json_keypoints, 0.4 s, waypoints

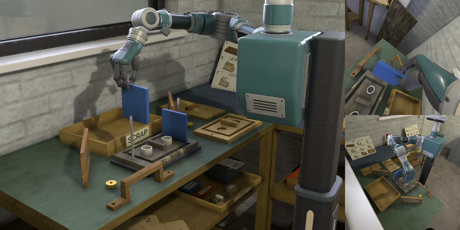R 508 57 1129, 1 1 -100, 10 99 1, 7, tips 15 36 123, 24 58 125, 6 58 125, -10 42 57, -22 41 51. Base. Camera -316 1100 1486, 50 -80 -33, -85 -53 -1
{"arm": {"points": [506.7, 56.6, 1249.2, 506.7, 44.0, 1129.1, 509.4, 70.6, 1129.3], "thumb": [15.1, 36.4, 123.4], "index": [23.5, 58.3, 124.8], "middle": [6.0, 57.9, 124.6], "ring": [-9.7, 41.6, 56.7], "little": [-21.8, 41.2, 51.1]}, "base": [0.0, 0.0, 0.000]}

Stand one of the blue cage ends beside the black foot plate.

{"arm": {"points": [535.3, 117.5, 1281.7, 536.0, 107.5, 1161.7, 538.1, 127.4, 1161.7], "thumb": [18.0, 62.8, 111.3], "index": [21.3, 45.2, 119.7], "middle": [5.8, 45.4, 118.0], "ring": [-9.7, 42.4, 56.1], "little": [-21.4, 41.0, 51.1]}}
